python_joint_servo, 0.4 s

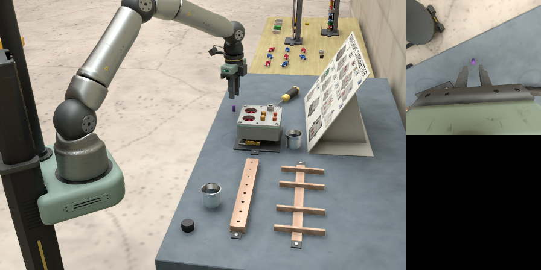R joints -30 43 -24 79 19 62 59, 629 152 71, 0 0 -100, 84 55 0, 25. Torso joints 478. Base. Camera -150 -1234 746, 37 80 -47, 90 -44 -4
arm.servo_j([-0.516, 0.755, -0.425, 1.374, 0.325, 1.084, 1.031])
arm.gripper.move(0.025)
torso.move(0.478)
base.move(0.000, 0.000, 0.000)

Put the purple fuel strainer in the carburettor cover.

arm.servo_j([-0.509, 0.778, -0.414, 1.391, 0.335, 1.042, 1.022])
